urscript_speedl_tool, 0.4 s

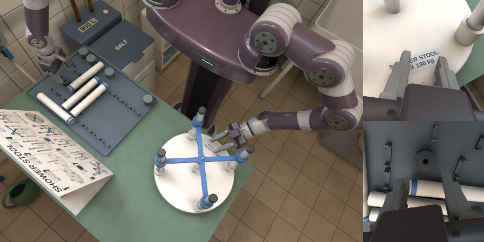R -408 885 599, 2 100 1, 25 -1 97, 50. L 236 922 325, -80 53 -28, -33 0 94, 36. Base. Camera 968, 9 90 42, 99 -10 0

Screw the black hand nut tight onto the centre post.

speedl(in_tool([0.021, 0.015, 0.047, 0.01, 0.02, -0.10]), a=5) # right
rq_move(120) # right
speedl(in_tool([0.000, 0.000, 0.000, 0.00, 0.00, 0.00]), a=5) # left
rq_move(156) # left
set_base([0.000, 0.000, 0.000])
